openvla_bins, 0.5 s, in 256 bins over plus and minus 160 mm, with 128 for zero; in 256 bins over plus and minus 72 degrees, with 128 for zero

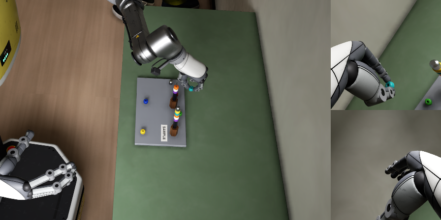R -242 85 1015, 64 -63 44, 77 57 -29, 104, tips 9 -10 133, 25 112 135, 7 113 135, -11 113 131. L 89 -76 1645, -1 43 90, -95 -30 13, 4, tips 16 -36 134, 17 -63 135, 7 -48 68, -12 -47 60. Base. Camera 1444, 9 -59 -80

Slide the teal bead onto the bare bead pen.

128 128 128 128 128 128 255 128 128 128 128 128 128 128 128 128 128 128 128 108 106 139 128 129 130 0 128 128 128 128 128 128 128 128 128 128 128 128 128 128 128
